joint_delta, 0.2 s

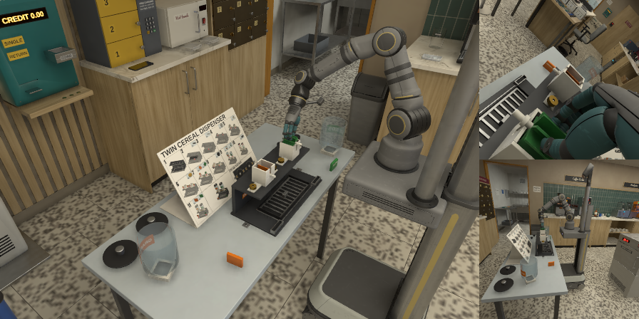R joints 28 25 30 110 36 57 -111, 420 113 223, -6 8 -100, -1 100 8, 11, tips 13 28 104, 17 52 105, 4 52 105. Torso joints 569. Base. Camera -77 1111 887, 49 -66 -57, -81 -59 -1

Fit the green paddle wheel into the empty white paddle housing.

R498508499503500491495489t500511496i501493498m499496498
